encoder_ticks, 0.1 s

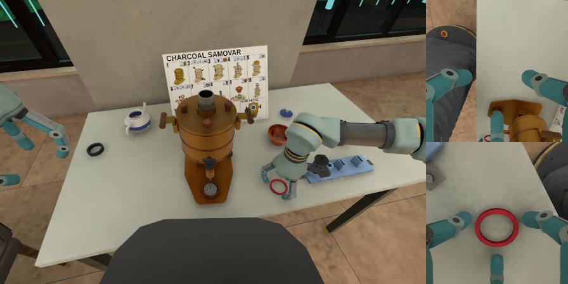R joints 83 49 -102 119 -130 92 97, 417 -226 22, 0 0 -100, -59 80 0, 68, tips 0 -42 147, 36 21 146, -36 21 146. L joints 123 67 -88 129 -109 134 63, 314 308 309, 0 0 -100, 70 72 0, 68, tips 0 42 146, 36 -21 146, -36 -21 147. Torso joints 258. Base. Camera 104 -1 572, 67 -1 -74, -2 -100 0
2995,2606,892,3397,573,3099,3155,68,0,-42,147,36,21,146,-36,21,146,3446,2807,1047,3520,811,3572,2768,68,0,42,146,36,-21,146,-36,-21,147,258,0,0,2048

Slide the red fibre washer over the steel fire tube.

2985,2604,890,3392,565,3091,3159,68,0,-42,147,36,21,146,-36,21,147,3446,2807,1047,3520,811,3572,2768,68,0,41,146,37,-21,146,-37,-21,147,258,0,0,2048
